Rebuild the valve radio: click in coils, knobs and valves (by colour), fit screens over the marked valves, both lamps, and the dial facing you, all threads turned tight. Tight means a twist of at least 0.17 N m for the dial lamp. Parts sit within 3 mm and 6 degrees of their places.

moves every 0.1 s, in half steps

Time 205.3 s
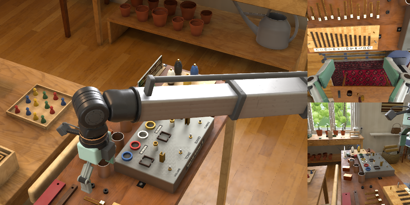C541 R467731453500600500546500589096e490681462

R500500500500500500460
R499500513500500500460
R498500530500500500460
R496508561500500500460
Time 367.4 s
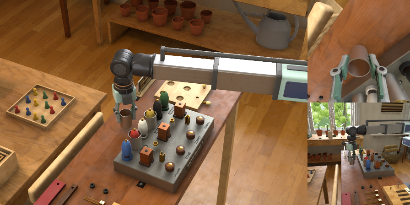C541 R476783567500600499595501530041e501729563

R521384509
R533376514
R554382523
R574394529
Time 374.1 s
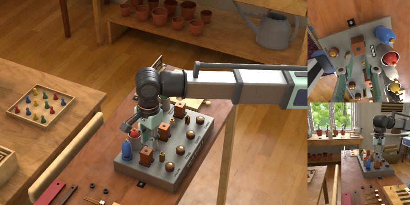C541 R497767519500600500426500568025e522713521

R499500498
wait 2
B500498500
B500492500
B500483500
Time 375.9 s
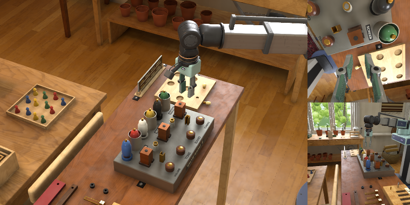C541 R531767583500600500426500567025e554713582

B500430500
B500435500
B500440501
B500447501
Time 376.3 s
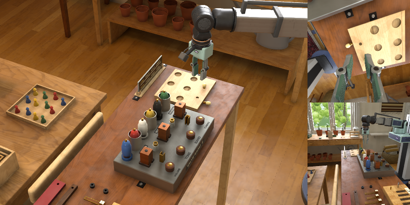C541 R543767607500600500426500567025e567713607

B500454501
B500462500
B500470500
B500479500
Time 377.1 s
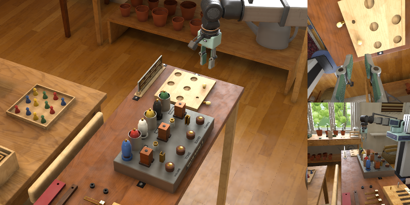C541 R551767621500600500426500567025e575713624

R498518499
R496540499
R493568496
R493584496
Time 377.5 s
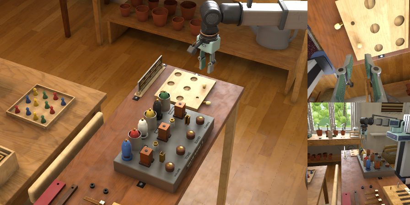C541 R550774621500600500426500567025e575717623

R495582495
R497568497500502500500
R499542498
hold
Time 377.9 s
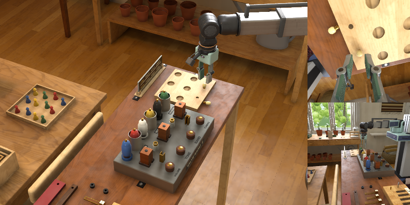C541 R549784620500600500426500568025e574727623

R500506500
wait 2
R499510502
R499520504
R499538504
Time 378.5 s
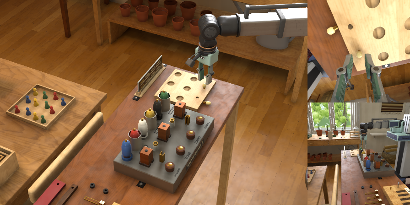C541 R549786621500600500427500568025e574729623

R501548504
R501542502
R500528500
hold
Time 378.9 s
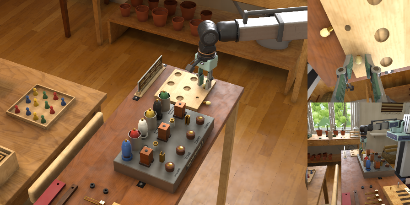C541 R549792621500600500427500568025e574735624

hold
hold
R500500500502500499475
hold
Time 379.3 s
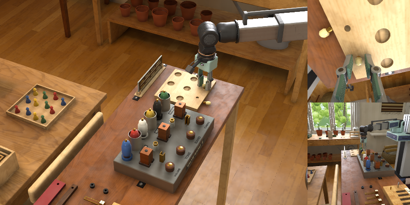C541 R549793621500600500427500568025e574735623

hold
hold
hold
hold
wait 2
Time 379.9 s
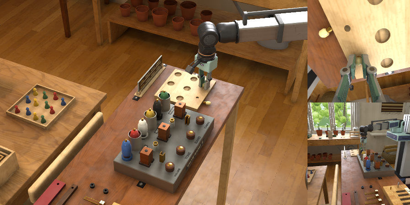C541 R549793621500600501427500568013e574735623

R500480500
R499458498500498500500
R496426493500492500500
R491404482500484500500
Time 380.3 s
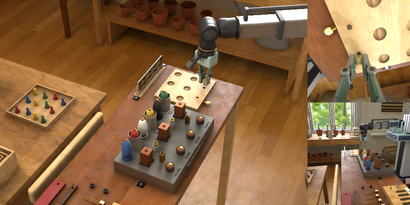C541 R549786620500600501425500566013e574731623

R478392458500470500500
R468396436500456500500
R455416413500442500500
R448440400500434500500
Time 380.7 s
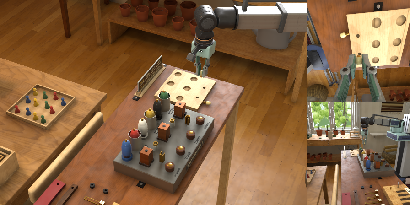C541 R544770610500600501411499546013e570716615

R444462393500428500500
R446478393500428500500
R446486395498426501500
R446488395498428501500
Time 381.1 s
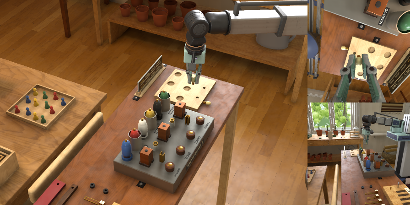C541 R535766593500600501400500507013e560712600

R445488391498426501500
R442488387500428500500
R440492382500430500500
R438498380500436500500
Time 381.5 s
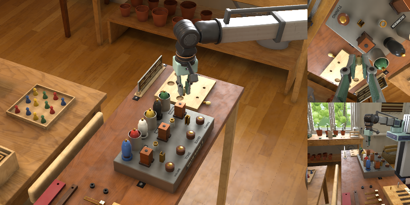C541 R525764575500600501406500467013e551710584

R441512383500448500500
R446526395500460500500
R460538424500476500500
R477544453498486501500
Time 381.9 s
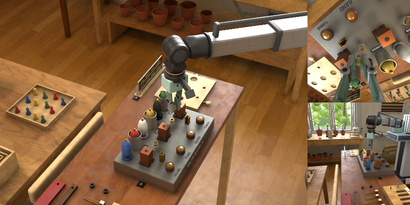C541 R517768558500600501415500447013e541713568

R490534480
hold
R499506498500500500500
hold
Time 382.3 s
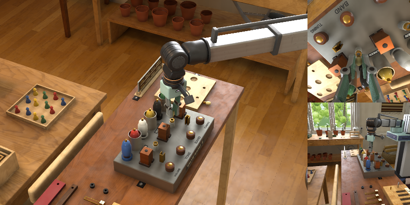C541 R516771557500600500416500446013e540716566

hold
R499508502
R497514505
R497518505
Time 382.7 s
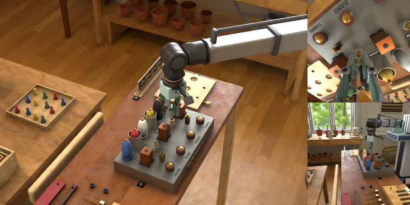C541 R516773557500600500416500446013e540717566

R499516504
R501512502
R500508500
R500508500
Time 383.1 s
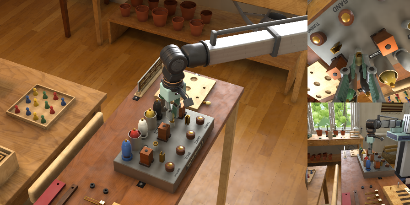C541 R516775558500600500416500446013e540719566

R500508500
hold
hold
R500502500500548500500
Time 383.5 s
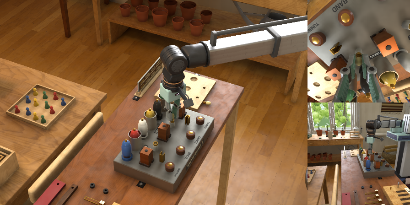C541 R516775558500600500416500446013e540720566

R500502500500594500500
R500502500500634500500
R500502500500648500500
R500502500500652500500
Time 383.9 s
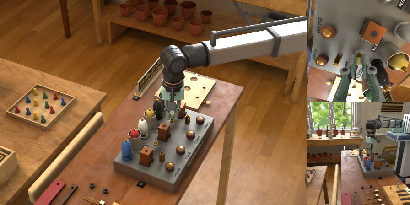C541 R516775558500600500401500513013e540720566

R500502500500652500500
R500502500500652500500
R500502500501654502500
R500502500501654502500
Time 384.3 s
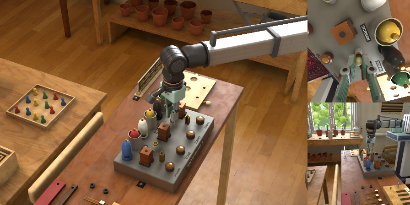C541 R516775558500600501444499583013e540720566

R500502500501654502500
R500500500498652501500
R500500500498652501500
R500500500499652502500
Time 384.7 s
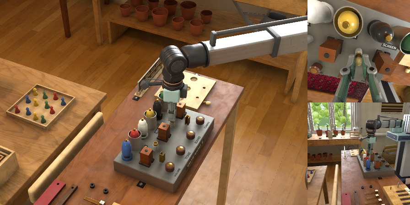C541 R516775558500600500526500597013e539720566

R500500500501652502500
R500500500501654502500
R500500500501654502500
R500500500501654502500
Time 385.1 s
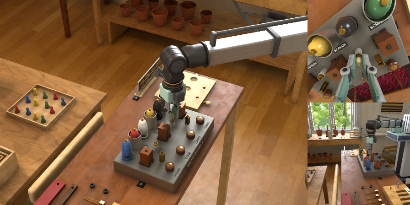C541 R516775558500600501590500544013e540720566

R500500500501652502500
R500500500501652502500
R500500500499652502500
R500500500501652502500
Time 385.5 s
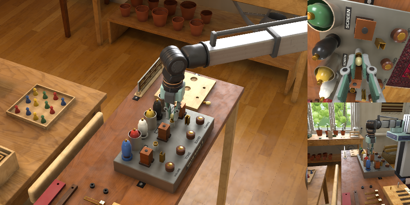C541 R516776558500600500593500462013e540720566

R500500500501646502500
R500500500500606500500
R500500500501560502500
hold
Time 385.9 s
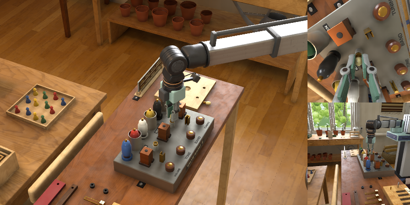C541 R516776558500600500559500419013e540720566

hold
hold
R500500500500500500500
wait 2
R500500500500500500511
hold
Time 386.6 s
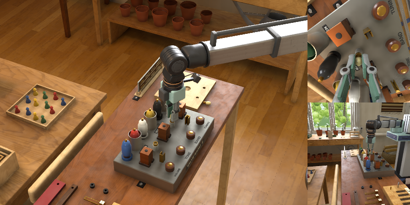C541 R516776558500600500557500418013e540720566

hold
hold
R500500500502474499500
R500500500502428499500
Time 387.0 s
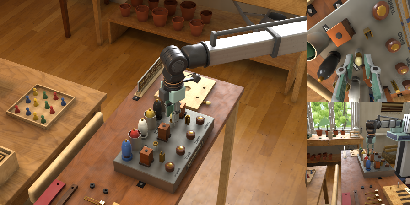C541 R516776558500600500559501419024e540720566

R500500500502384499500
R500500500500358500500
R500500500499348498500
R500500500499346498500
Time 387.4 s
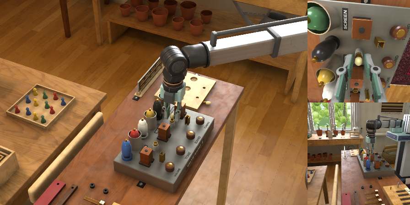C541 R516776558499600501597501475024e540720566

R498500501501344498500
R500500500500344500500
R500500500500344500500
R500500500500344500500
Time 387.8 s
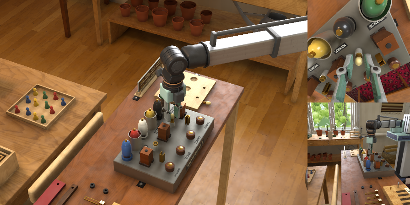C541 R516776558499600501582500558024e540720566

R500500500502344499500
R500500500502344499500
R500500500501344498500
R500500500501344498500
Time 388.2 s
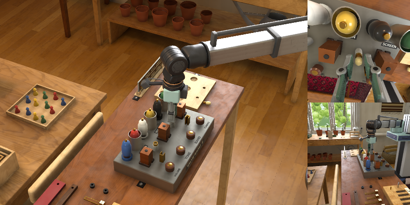C541 R516776558499600501509499600024e540720566

R500500500501344498500
R500500500500344500500
R500500500500346500500
R500500500500346500500
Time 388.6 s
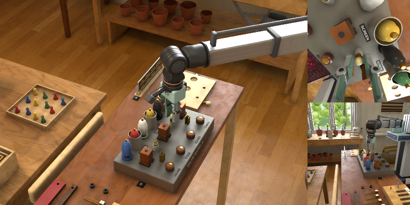C541 R516776558499600501430499571024e540720566

R500500500501346498500
R500500500501344498500
R500500500501344498500
R500500500500344500500
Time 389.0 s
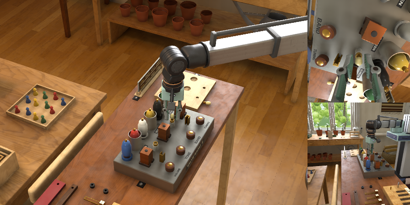C541 R516776558500600501400500493024e540720566

R500500500500358500500
R500500500500382500500
R500500500500416500476
R500500500500452500500
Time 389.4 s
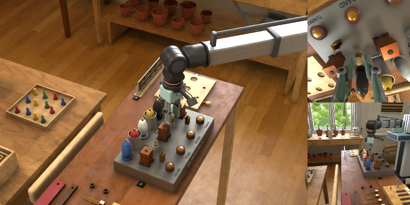C541 R516776558500600501429500430024e540720566

hold
hold
hold
hold
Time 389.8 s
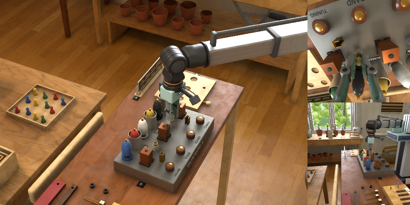C541 R516776558499600501436500423013e540720566

hold
hold
R500500500500546500500
R500500500500592500500
R500500500500632500500
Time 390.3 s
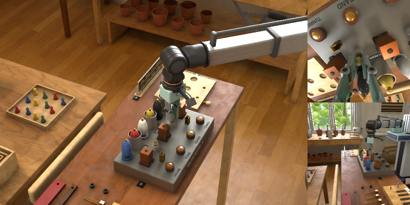C541 R516776558500600501422500437013e540720566

R500500500501644502500
R500500500501648502500
R500500500499648502500
R500500500499648502500
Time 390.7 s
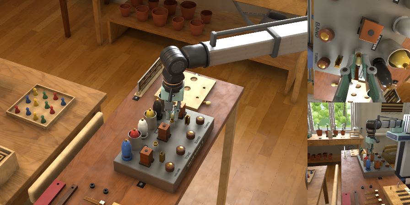C541 R516776558500600501403500523013e540720566

R500500500499648502500
R500500500501650502500
R500500500500650500500
R500500500501650502500
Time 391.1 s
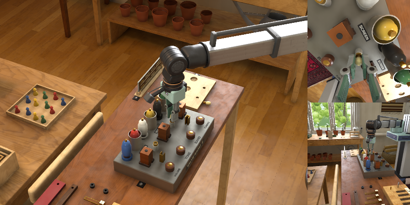C541 R516776558500600501451499587013e540720566

R500500500501648502500
R500500500501648502500
R500500500501648502500
R500500500501650502500
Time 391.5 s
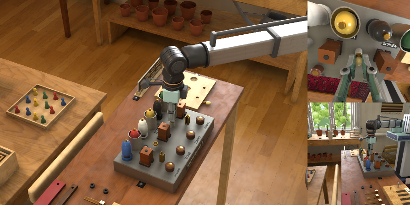C541 R516776558500600501531500595013e540720566

R500500500501650502500
R500500500501650502500
R500500500501648502500
R500500500501648502500
